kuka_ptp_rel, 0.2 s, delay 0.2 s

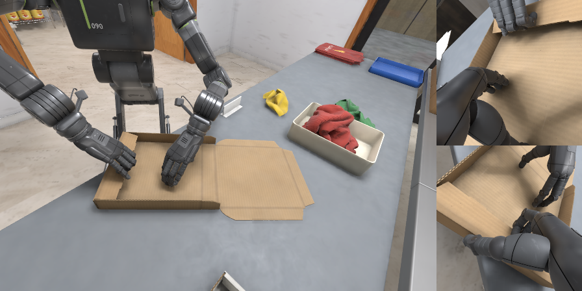R joints 96 12 -121 73 -60 39 143, 504 12 37, 0 -18 -98, 14 98 -18, 33, tips 79 32 106, 23 79 103, 5 79 104, -13 77 104, -33 107 100. L joints 32 32 -23 90 58 -73 -30, 517 211 15, 3 0 -100, -65 76 -2, 96, tips 15 8 122, 21 -106 124, 4 -108 125, -13 -107 122, -28 -103 103. Torso joints 293. Base. Camera 934 202 526, -69 21 -69, 19 98 11

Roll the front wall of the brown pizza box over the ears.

R: PTP_REL {A1 0.31, A2 0.76, A3 -0.28, A4 1.02, A5 -0.22, A6 -0.37, A7 0.12}
R: GRIP(36.7)
L: PTP_REL {A1 -0.13, A2 0.09, A3 0.04, A4 0.32, A5 -0.04, A6 -0.03, A7 0.15}
L: SET_middle({middle_x -0.3, middle_y 1.6, middle_z 0.0})
